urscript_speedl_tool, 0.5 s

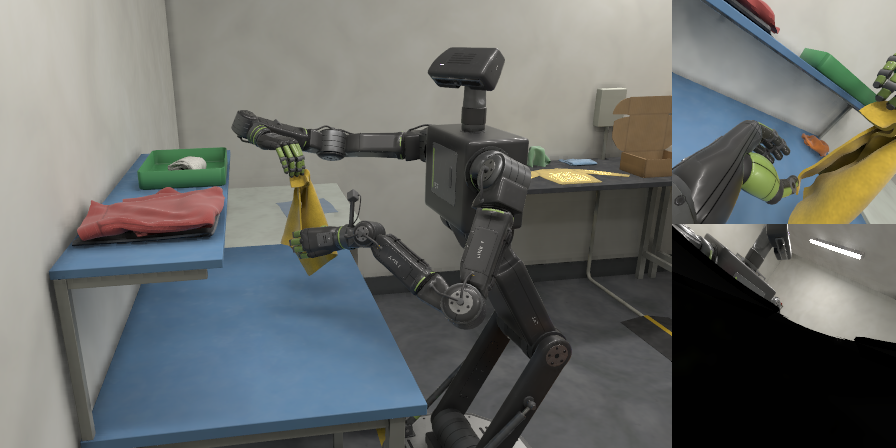R -116 378 1597, 36 88 -30, 67 -47 -57, 3, tips 18 41 123, 21 60 125, 4 57 124, -13 54 122, -28 56 109. L -90 535 1507, -34 34 88, 93 0 36, 31, tips 15 -23 124, 21 -70 125, 4 -70 125, -12 -70 122, -28 -72 109. Base. Camera 1574, 0 31 95, 100 1 0

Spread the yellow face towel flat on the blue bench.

speedl(in_tool([0.000, 0.000, 0.000, 0.00, 0.00, 0.00]), a=5) # right
rq_move(255) # right
set_thumb([0.000, 0.000, 0.000]) # right
set_index([0.000, 0.000, 0.000]) # right
set_middle([0.000, 0.000, 0.000]) # right
set_ring([0.000, 0.000, 0.000]) # right
set_little([0.000, 0.000, 0.000]) # right
speedl(in_tool([0.004, 0.001, 0.004, 0.00, 0.00, 0.00]), a=5) # left
rq_move(177) # left
set_thumb([0.000, -0.001, 0.001]) # left
set_index([0.000, 0.003, 0.000]) # left
set_middle([0.000, 0.004, 0.000]) # left
set_ring([0.000, 0.000, 0.000]) # left
set_little([0.000, 0.000, 0.000]) # left
set_base([0.000, 0.000, 0.000])
